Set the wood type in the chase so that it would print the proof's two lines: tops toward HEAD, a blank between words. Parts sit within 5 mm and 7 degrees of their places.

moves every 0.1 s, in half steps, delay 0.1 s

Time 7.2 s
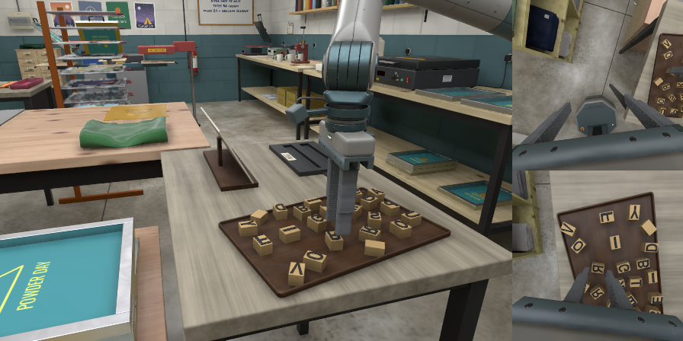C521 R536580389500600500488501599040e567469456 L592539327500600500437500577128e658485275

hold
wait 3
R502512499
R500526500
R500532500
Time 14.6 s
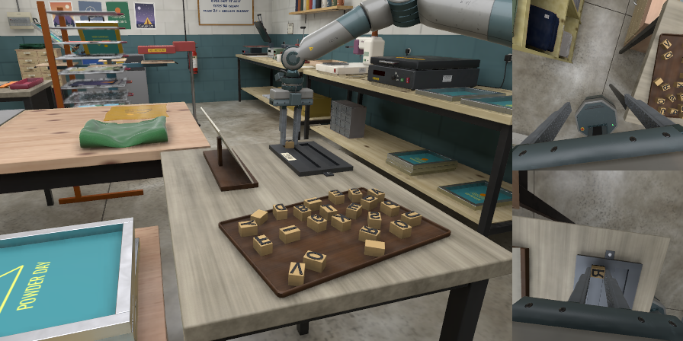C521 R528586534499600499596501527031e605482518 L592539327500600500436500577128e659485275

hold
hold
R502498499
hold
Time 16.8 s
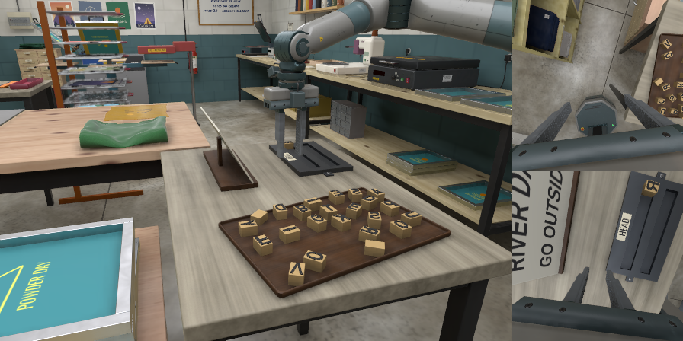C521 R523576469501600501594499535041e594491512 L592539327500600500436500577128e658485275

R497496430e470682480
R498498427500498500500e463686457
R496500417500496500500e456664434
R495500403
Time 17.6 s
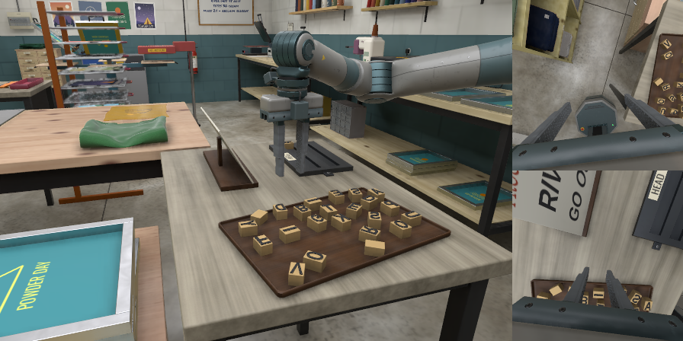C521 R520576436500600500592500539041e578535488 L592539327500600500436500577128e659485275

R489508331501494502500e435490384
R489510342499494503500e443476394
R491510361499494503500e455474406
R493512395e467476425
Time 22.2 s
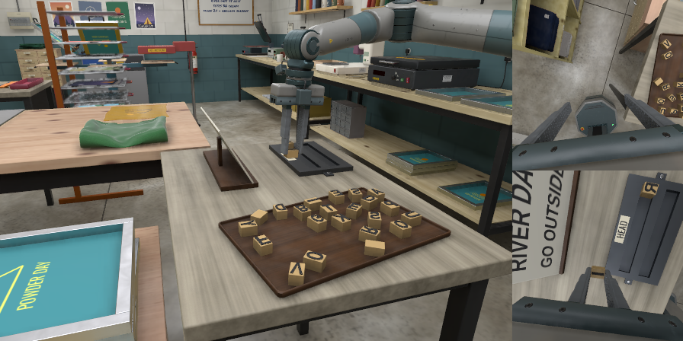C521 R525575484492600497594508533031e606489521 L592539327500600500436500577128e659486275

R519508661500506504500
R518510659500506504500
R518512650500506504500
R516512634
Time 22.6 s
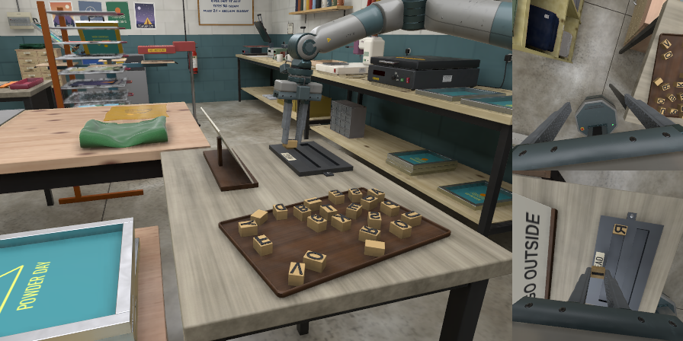C521 R527577509490599496595511530031e614484525 L592539327500600500436500577128e658485275

R513512601501504502500
R509512570501504502500
R507508538
hold
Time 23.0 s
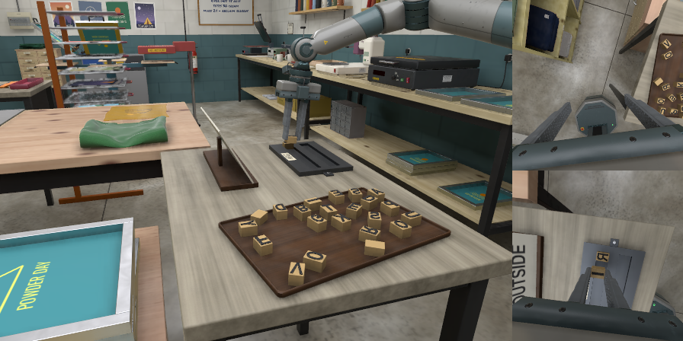C521 R529580527488599496596512527031e618484527 L592539327500600500436500577128e659485275

hold
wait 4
R501498497
hold
hold
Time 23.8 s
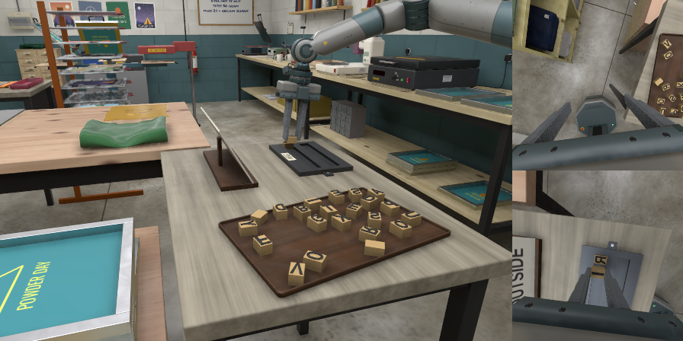C521 R529580528488599497596512527031e618484527 L592539327500600500436500577128e658485275

hold
R503506501
R503518501
R503524501
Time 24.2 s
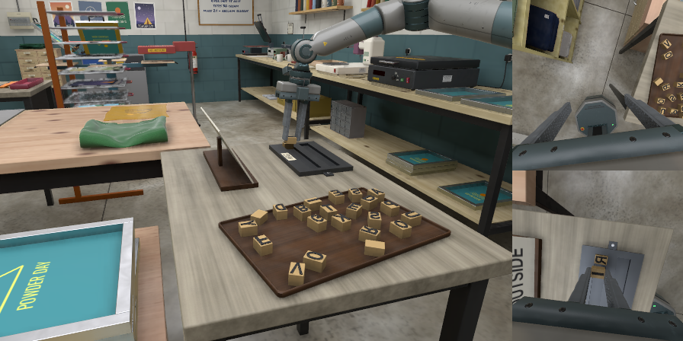C521 R529581528488599496596512527031e617485526 L592539327500600500436500577128e658485275

R503520501
R505510502
R510504503502500499500
R509502501503500492500
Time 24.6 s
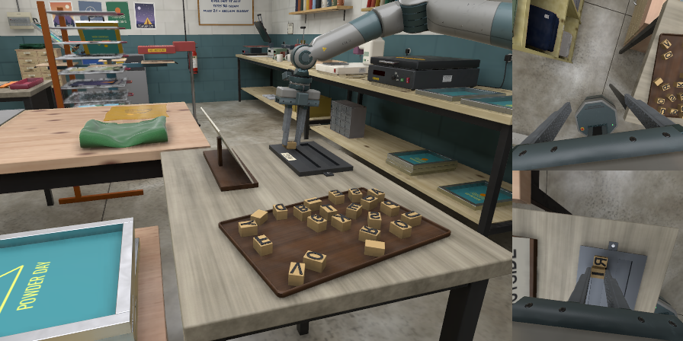C521 R529584528488599496596512527031e616486526 L592539327500600500437500577128e658485275

R504502500505500485500
R499506503505500481500
R497508503505500485500
R500506504503500490500
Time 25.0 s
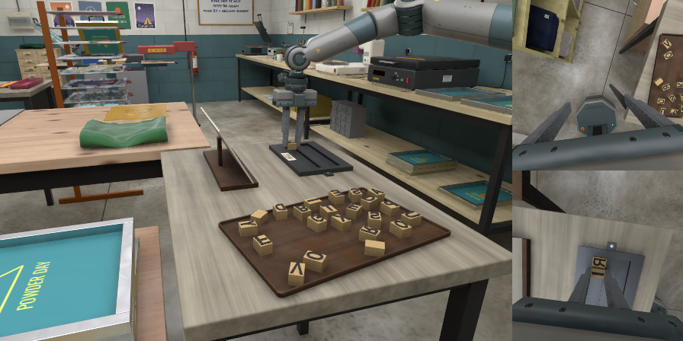C521 R529586528499600499596501527031e611489524 L592539327500600500436500577128e659485275

R501504502501500497510
R503500501
hold
hold
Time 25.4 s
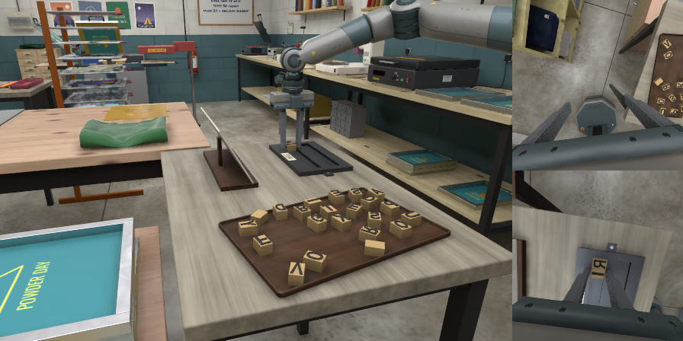C521 R529587529500600500596500527041e609490523 L592539327500600500437500577128e659485275

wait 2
R502476499
R502458495
R502454478500496500500
R500468452500490500500
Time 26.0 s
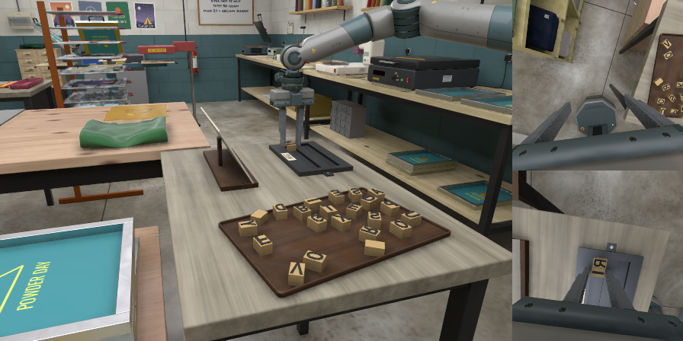C521 R529582528500600500596500527041e611488524 L592539327500600500436500577128e659485275

R496478422500484500500e492508497
R491482393500480500500
R488482366500474500500
R488484349500472500500
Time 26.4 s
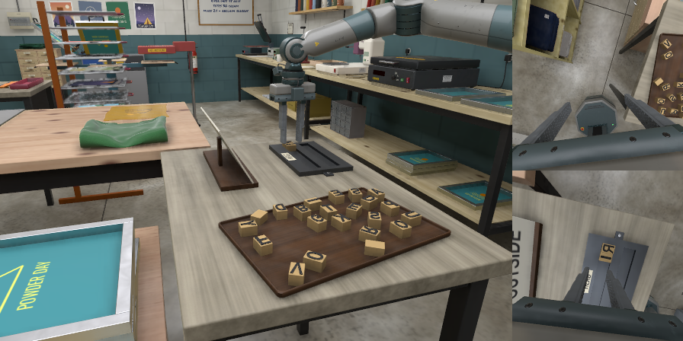C521 R528579517500600500594500535041e610488523 L592539327500600500436500577128e659486275

R490486340500470500500
R490486338500468500500
R489488336498468501500
R487490337498468501500
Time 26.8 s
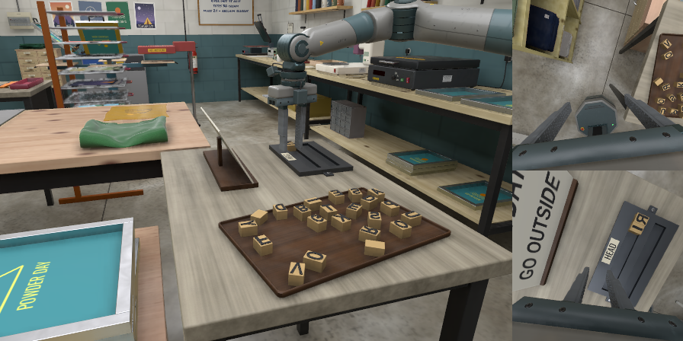C521 R525576485500600501584500554041e601495518 L592539327500600500436500577128e658485275

R488492339498470501500
R488494339500470500500
R490496338500470500500
R489496336500468500500e417584404
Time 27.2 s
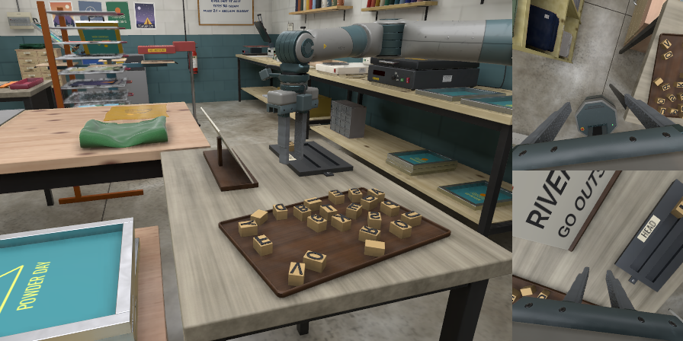C521 R523575460500600500574500567041e591506511 L592539327500600500437500577128e658485275

R489496336498468501500
R487498337498468501500
R488500339500468500500
R488502339500468500500
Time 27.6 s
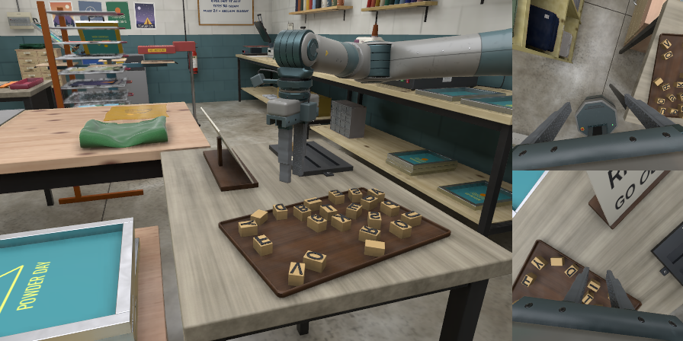C521 R520575431500600500560500580041e577520493 L592539327500600500437500577128e658485275

R490502338500470500500
R490504338500470500500
R490506338500468500500e454510357
R488508339499468503500e461498358
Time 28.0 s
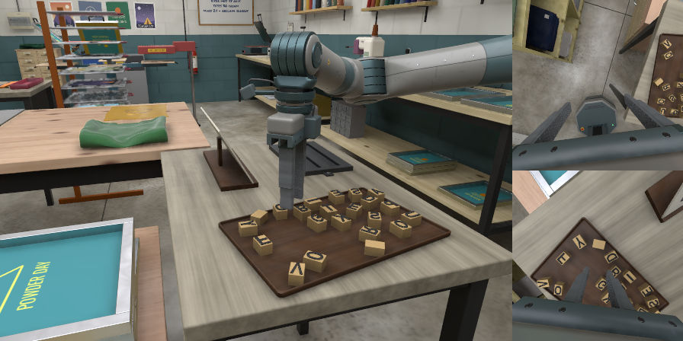C521 R517577398501600500541499591041e564528462 L592539327500600500436500577128e658485275

R488510349499472503500e471492365
R490510366499476503500
R495510398499480503500
R497510430499486503500
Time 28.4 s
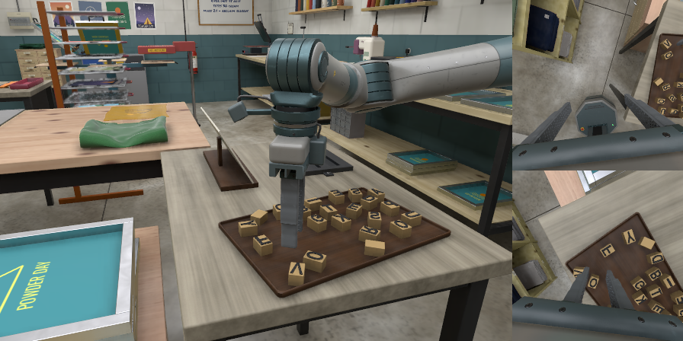C521 R515579372501600501524499597041e560527440 L592539327500600500437500577128e658485275

R500506463
R500502485
hold
hold
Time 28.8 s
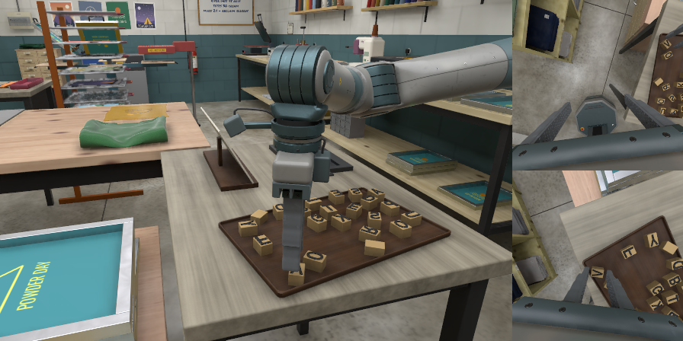C521 R514580365500600500520500598041e560527436 L592539327500600500437500577128e658485276

hold
R504512500
R504524500
R504530500
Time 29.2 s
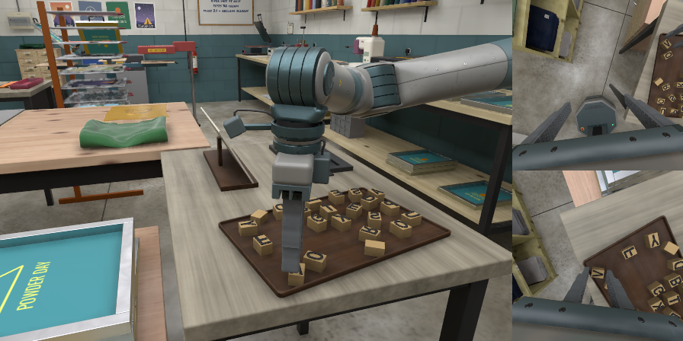C521 R515582365500600500520500598041e560528436 L592539327500600500436500577128e658485275

R502526499
R502518499
R503510501
hold
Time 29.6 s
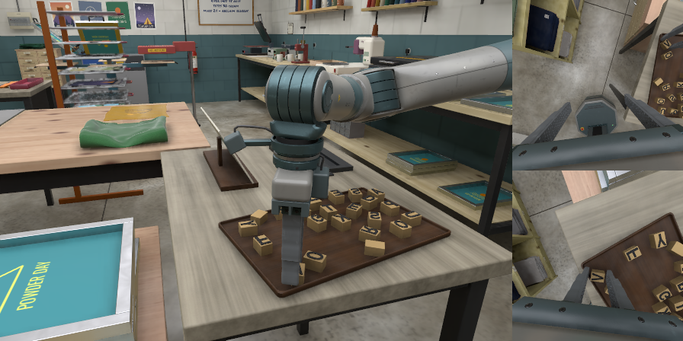C521 R514587365500600500520500598041e561530436 L592539327500600500436500577128e658485275

hold
hold
R504498498500500500460
hold
hold
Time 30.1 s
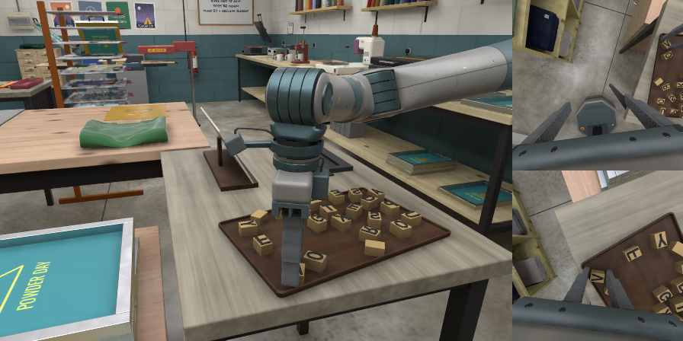C521 R514587365500600500520500598031e561530436 L592539327500600500436500577128e658485275

hold
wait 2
R503484501
R503470501
R503454501
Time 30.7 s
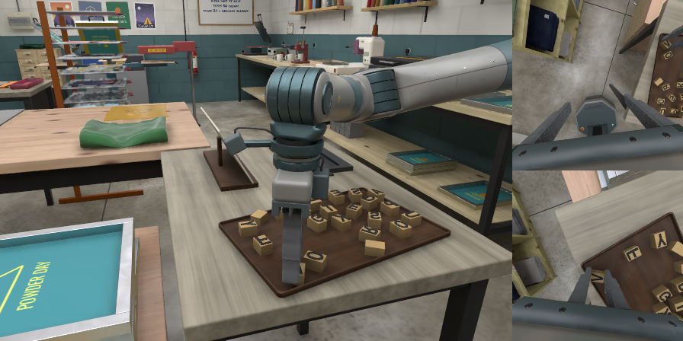C521 R514585365500600500520500598031e560529436 L592539327500600500436500577128e658485275

R504448505
R505454524500504500500
R509468548500510500500
R511480584500518500500
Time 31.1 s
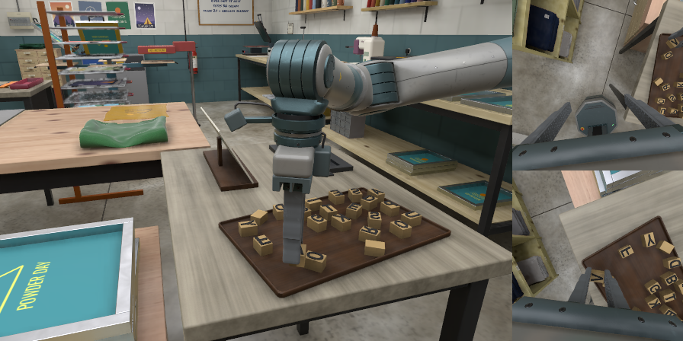C521 R515578368499600500522500598031e560526440 L592539327500600500436500577128e658485275

R514484613499522503500
R517486642499528503500
R520486658499532503500
R522488668498534501500
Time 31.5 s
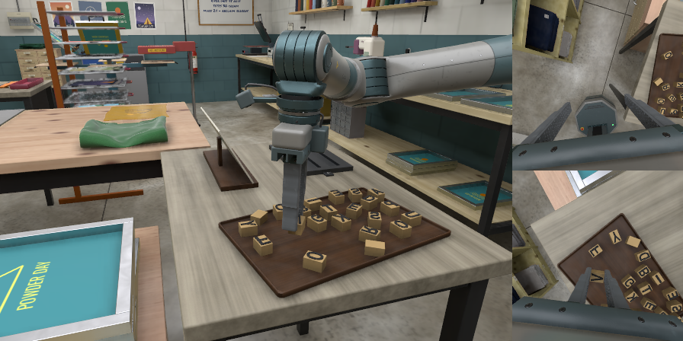C521 R517575392497600499538502593031e564525463 L592539327500600500437500577128e658485276

R522490670498534501500
R522490670499534503500
R522492670499534503500
R522494670497534503500
